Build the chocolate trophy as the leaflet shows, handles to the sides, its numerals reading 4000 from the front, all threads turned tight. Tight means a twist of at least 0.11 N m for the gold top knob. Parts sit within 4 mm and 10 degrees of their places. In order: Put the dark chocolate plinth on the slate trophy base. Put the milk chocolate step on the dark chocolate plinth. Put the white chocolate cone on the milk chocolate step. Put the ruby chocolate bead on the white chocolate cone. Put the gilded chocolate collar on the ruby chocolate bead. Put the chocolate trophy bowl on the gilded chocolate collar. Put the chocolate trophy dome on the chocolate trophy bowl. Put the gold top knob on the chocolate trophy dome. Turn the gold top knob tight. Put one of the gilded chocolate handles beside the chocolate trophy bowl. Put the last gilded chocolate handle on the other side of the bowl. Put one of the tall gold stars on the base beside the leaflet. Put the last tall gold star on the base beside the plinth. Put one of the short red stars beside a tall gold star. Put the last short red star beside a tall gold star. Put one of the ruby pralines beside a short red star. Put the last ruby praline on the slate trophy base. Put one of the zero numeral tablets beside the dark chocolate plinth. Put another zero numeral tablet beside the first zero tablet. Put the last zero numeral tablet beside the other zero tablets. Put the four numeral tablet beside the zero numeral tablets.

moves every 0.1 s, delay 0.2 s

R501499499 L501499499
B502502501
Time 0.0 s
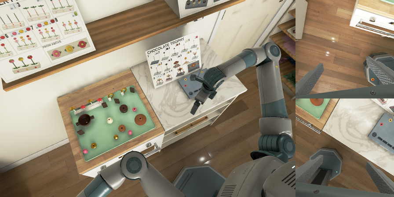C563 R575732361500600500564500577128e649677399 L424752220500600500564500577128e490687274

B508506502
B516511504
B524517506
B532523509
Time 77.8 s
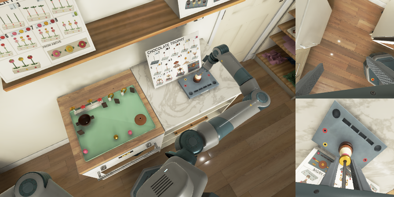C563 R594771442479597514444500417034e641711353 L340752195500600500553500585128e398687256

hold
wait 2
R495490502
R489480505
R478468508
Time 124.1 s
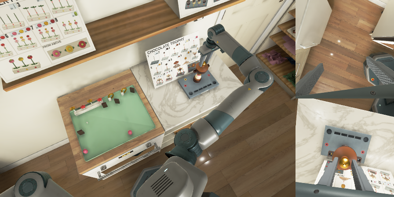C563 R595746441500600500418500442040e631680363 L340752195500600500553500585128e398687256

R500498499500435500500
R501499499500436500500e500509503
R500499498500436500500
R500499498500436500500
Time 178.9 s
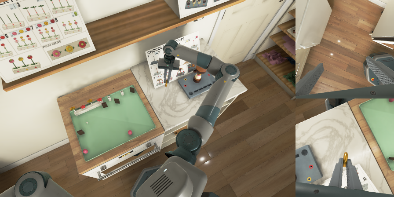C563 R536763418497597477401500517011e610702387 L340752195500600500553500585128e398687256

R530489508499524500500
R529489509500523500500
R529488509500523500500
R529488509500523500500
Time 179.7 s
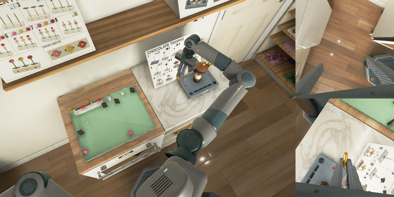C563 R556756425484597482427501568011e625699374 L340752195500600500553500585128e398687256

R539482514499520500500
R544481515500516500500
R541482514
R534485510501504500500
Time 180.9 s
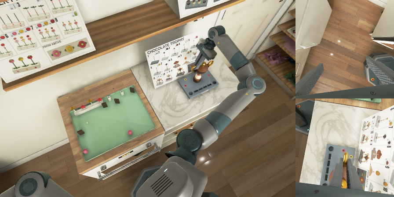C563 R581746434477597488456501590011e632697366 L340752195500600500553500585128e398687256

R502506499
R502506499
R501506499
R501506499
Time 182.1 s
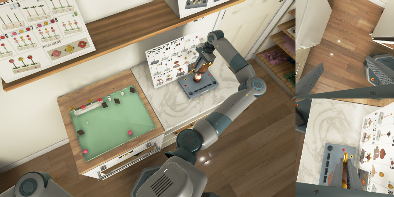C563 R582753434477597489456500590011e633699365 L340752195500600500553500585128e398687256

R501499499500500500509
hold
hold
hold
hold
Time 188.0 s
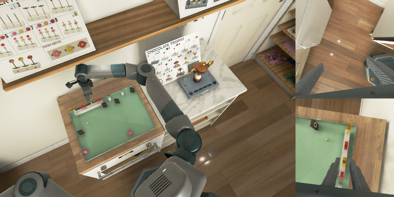C563 R403765388481598491456500590030e501708395 L340752195500600500553500585128e398687257

R502523500500499500500
R502521500500499500500
R501517500
R501511499
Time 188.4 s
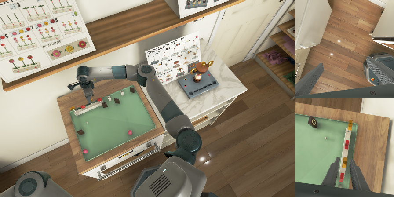C563 R404771388482598490455500589030e502711395 L340752195500600500553500585128e398687257

hold
hold
R501499499500500500493
hold
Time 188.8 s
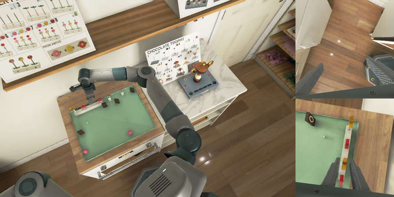C563 R404776388482598490454500589030e502714395 L340752195500600500553500585128e398687257

R501499499500500500493
hold
R501499499500500500494
hold
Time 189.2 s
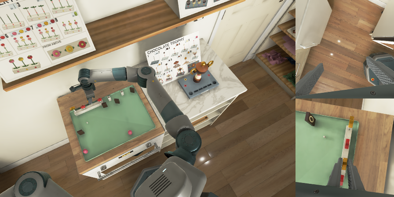C563 R404776388482598490454500589016e502714395 L340752195500600500553500585128e398687257

R501498499500500500496
hold
R501498499500500500496
hold
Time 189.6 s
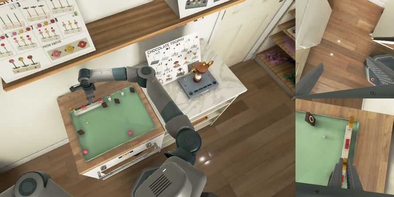C563 R404776388482598490454500589011e502714395 L340752195500600500553500585128e398687257

hold
hold
hold
R502499500
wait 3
R502493499
R502487499
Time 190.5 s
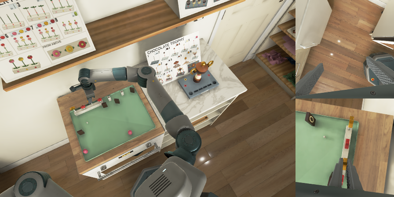C563 R404776388481598490454500589011e502714395 L340752195500600500553500585128e398687257

R502482499
R502481499e497487499
R502481499e496488498
R502481498
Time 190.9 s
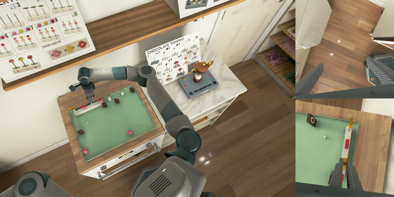C563 R404773388482598490454500589011e502712395 L340752195500600500553500585128e398687257

R504483493
R506488486
R510491477
R516494472
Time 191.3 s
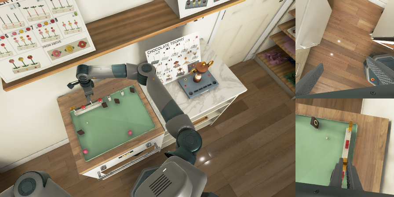C563 R405767388482598490454501589011e502708395 L340752195500600500553500585128e398686257

R531497475
R547499484
R559499497
R564500507
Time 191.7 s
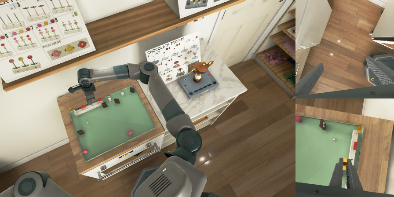C563 R410765379482598491455500589011e507708397 L340752195500600500553500585128e398686257

R565499514
R565500518499500499500
R565500520
R564500521
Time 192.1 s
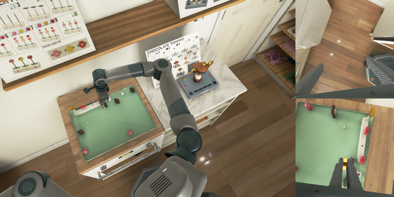C563 R431765380481598491455500589011e527708404 L340752195500600500553500585128e398686257

R564499522499500499500
R563499523
R563499523
R562499523499501499500
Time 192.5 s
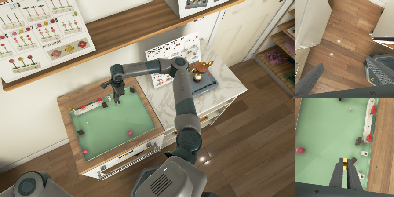C563 R453765387481598490455500589011e550708406 L340752195500600500553500585128e398687257

R562499523
R562499523
R562499523
R562499523500500499500
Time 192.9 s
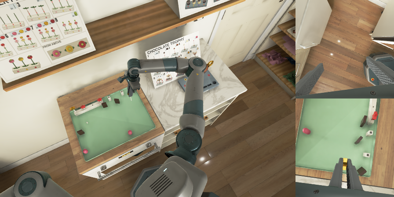C563 R475765396481598489456502590011e573707403 L340752195500600500553500585128e398687257

R562499523
R561499524499500499500e547496479
R561499525e544497479
R561499525e541497478
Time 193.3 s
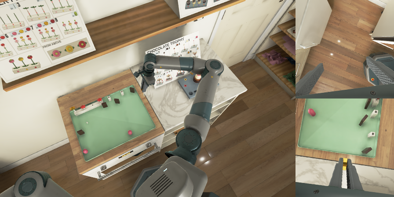C563 R498765404482598489456502590011e594704396 L340752195500600500553500585128e398687257

R561499525e538496477
R561500525
R560501527500501499500
R559501528
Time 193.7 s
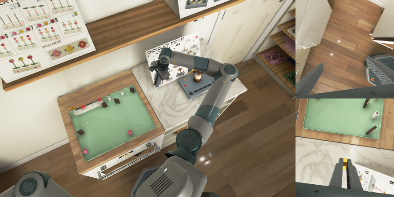C563 R519765413482598488455503589011e609703387 L340752195500600500553500585128e398687256

R558501530
R558501532500500499500e515498487
R557502534e511502491
R555502535
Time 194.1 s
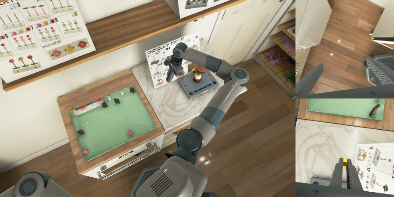C563 R540766423482598487456504590011e620701379 L340752195500600500553500585128e398687256

R552502534
R549503530
R541501523
R533500515
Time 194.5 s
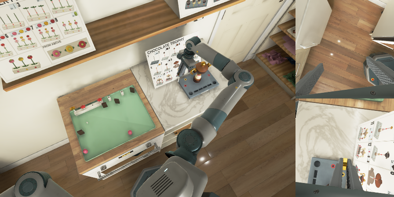C563 R560767435483598486456505590011e623701376 L340752195500600500553500585128e398687256

R521499507
hold
hold
hold
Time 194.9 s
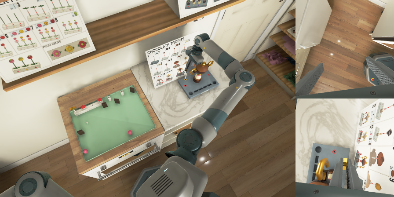C563 R573768442483598487456504590011e624700375 L340752195500600500553500585128e398687256

hold
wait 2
R499498498
hold
hold
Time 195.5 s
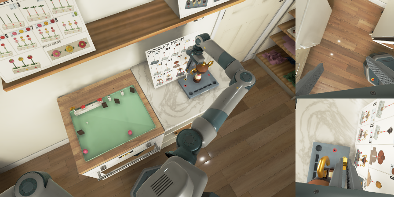C563 R573768442483598487456504590011e624700375 L340752195500600500553500585128e398687256

hold
R500502499
R501505499
R501507499501500501500
R501507498
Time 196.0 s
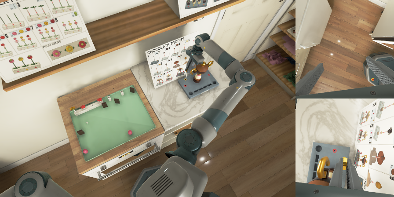C563 R573768442483598487456504590011e624700375 L340752195500600500553500585128e398687256

R500506498
R500506498
R500506499
R500507499
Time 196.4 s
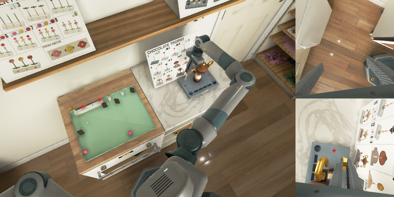C563 R573771442482598488456503590011e625700375 L340752195500600500553500585128e398687256

R500506499
R500506499e498505502
R500504499500500501500
R500503499
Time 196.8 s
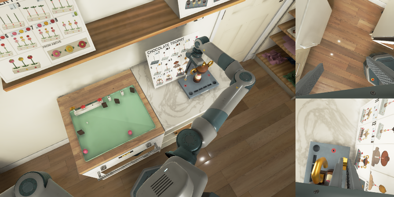C563 R573774442483598488456503590011e624700375 L340752195500600500553500585128e398687256

hold
hold
hold
R499499499500500500510
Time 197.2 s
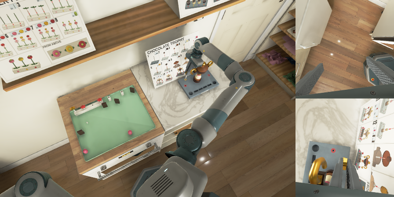C563 R573775442482598488456503590011e624701375 L340752195500600500553500585128e398687256

R499499499500500500509
R500499499
hold
hold
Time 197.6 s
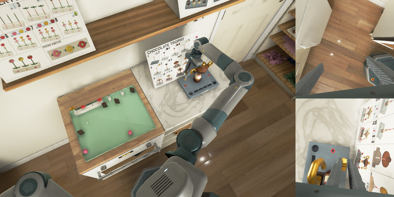C563 R573775442483598487456504590020e624701375 L340752195500600500553500585128e398687256

hold
hold
R502498500499500503500
R503498501498500505493
R503498501
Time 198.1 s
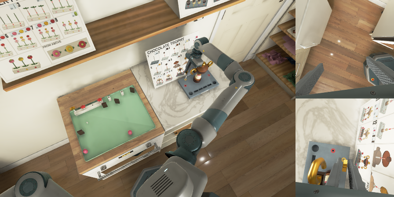C563 R573775442482598488456504590020e624701375 L340752195500600500553500585128e398687256

R502498500499500502495
R500498499500500501500
hold
hold
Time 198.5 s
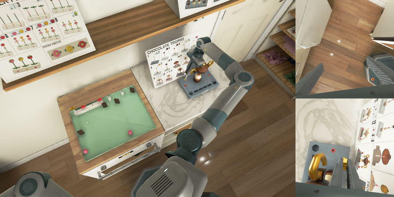C563 R574775443478596485456504590011e624702375 L340752195500600500553500585128e398687256

R498499498501500499496
R497499498502500497500
R496499497503500496500
R497499497503500496500
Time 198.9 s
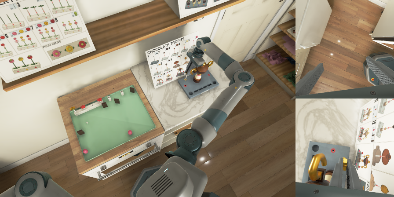C563 R573775443479597486456504590011e624702375 L340752195500600500553500585128e398687256

R498499498
hold
hold
R499499499501500500510
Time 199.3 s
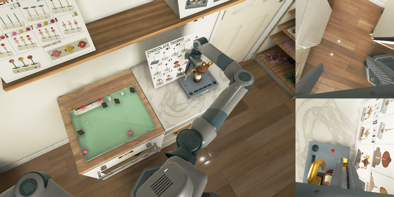C563 R573775442484598488456504590011e624701375 L340752195500600500553500585128e398687256

R499499499501500500509
hold
hold
hold
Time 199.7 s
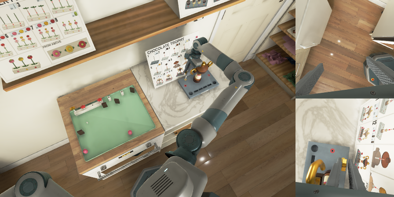C563 R572776443484598489456503590020e624701376 L340752195500600500553500585128e398687256

hold
hold
R492498493
R481496487
R467494479
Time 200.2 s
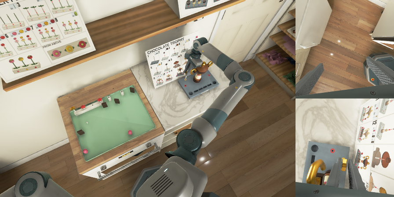C563 R572775442484598489456503590020e624701375 L340752195500600500553500585128e398687256

R457492474
R450491470e492504508
R446491468
R443491466
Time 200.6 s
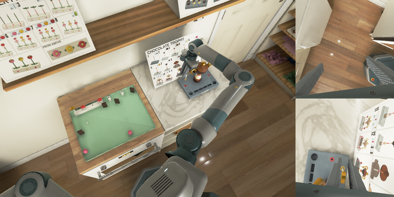C563 R562774437484598489456503590020e624700376 L340752195500600500553500585128e398687256

R442490466500500501510
R443490465
R443490466
R443491465
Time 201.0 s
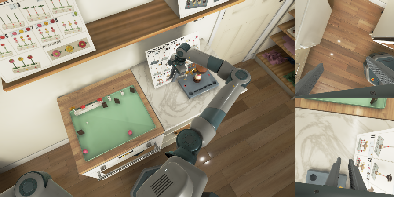C563 R542771426484598489456503590030e620701380 L340752195500600500553500585128e398687256

R442491466
R441492467500499501500
R441492469
R440492469
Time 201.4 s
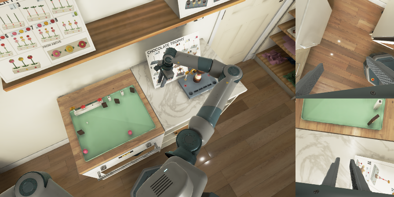C563 R522768415484598490456502590030e610702387 L340752195500600500553500585128e398687256

R440493470
R439494472500500501500
R439495474e443505521 Le500501500
R438495475
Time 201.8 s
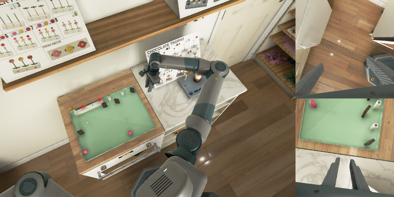C563 R500766405484598490456502590030e595705396 L340752195500600500553500585128e398687256

R437496477500500501500
R436497478
R436498479
R436499481501500501500
